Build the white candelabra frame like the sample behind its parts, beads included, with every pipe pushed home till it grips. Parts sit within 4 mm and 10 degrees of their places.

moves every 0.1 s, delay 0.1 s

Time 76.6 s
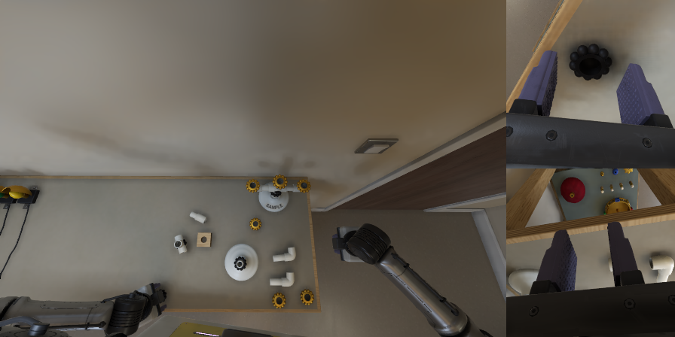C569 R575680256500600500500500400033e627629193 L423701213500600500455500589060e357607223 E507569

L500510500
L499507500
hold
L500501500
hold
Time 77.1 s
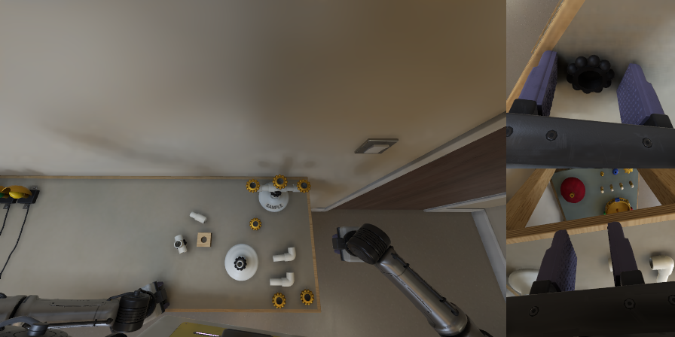C569 R575680256500600500500500400033e627629193 L423705214500600500455500589060e358610222 E507569

hold
L500500500500500500477
hold
hold
hold
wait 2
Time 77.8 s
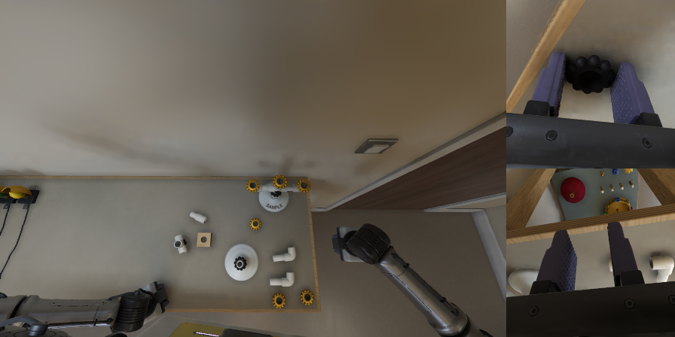C569 R575680256500600500500500400033e627629193 L423705214500600500455500589042e358610222 E507569

hold
hold
L500498500500500500494
L500491501
L502483503500501500500
L508475512500504500500
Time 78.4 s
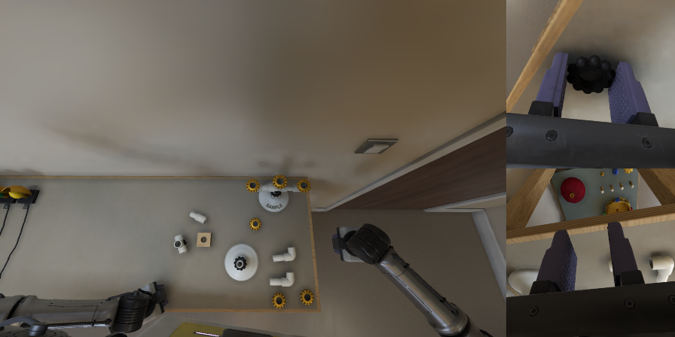C569 R575680256500600500500500400033e627629193 L423703214500600500455500589041e358609222 E507569

L517471523500508500500
L529471533500516499500
L538474538500522499500
L546476538500526500500
L550477535500526500500
